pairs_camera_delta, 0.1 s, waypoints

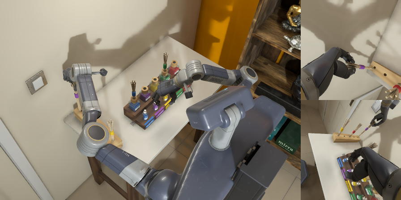R 66 12 1462, -2 60 80, -100 -1 -1, 40, tips 15 19 124, 23 74 125, 7 74 125, -10 41 66, -21 39 59. L -343 -63 1449, -26 64 72, 33 76 -56, 12, tips 15 -32 124, 24 -59 125, 7 -60 125, -10 -42 56, -22 -42 51. Base. Camera 1382, 1 -60 -80

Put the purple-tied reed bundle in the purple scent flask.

R: position x=+0 y=+0 z=+0 rotation rx=+0.1 ry=+0.4 rz=+0.7 grip=-1 thumb thumb_x=-1 thumb_y=+1 thumb_z=+0 index index_x=+1 index_y=-1 index_z=+0 ring ring_x=+0 ring_y=-1 ring_z=+0 little little_x=+0 little_y=+0 little_z=-1 | L: position x=+24 y=-20 z=-17 rotation rx=+0.0 ry=+0.5 rz=+0.0 grip=-12 thumb thumb_x=+2 thumb_y=-15 thumb_z=-5 index index_x=-2 index_y=+7 index_z=-3 middle middle_x=-1 middle_y=+6 middle_z=-3 ring ring_x=-1 ring_y=-2 ring_z=-1 little little_x=+0 little_y=+0 little_z=+0 | base forward=+0 left=+0 turn_left=+0.0
